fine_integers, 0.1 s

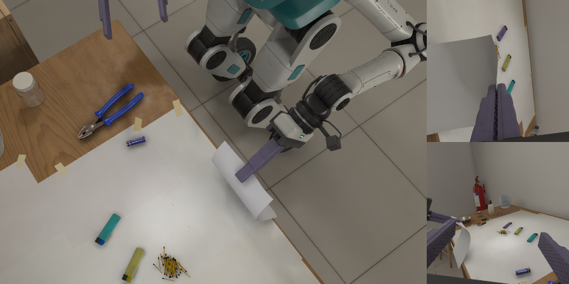R 422 46 237, 45 89 -7, 85 -45 -29, 128. L 419 460 145, 86 0 -51, 51 0 86, 2. Camera 694 789 1280, -22 -35 -91, -82 58 -3
42165,4633,23692,-16696,-7210,-12991,12800,41899,45974,14549,15928,15917,9080,161

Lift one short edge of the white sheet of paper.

42169,4641,23675,-16692,-7212,-12989,12800,44585,46073,14054,14772,14769,10133,0
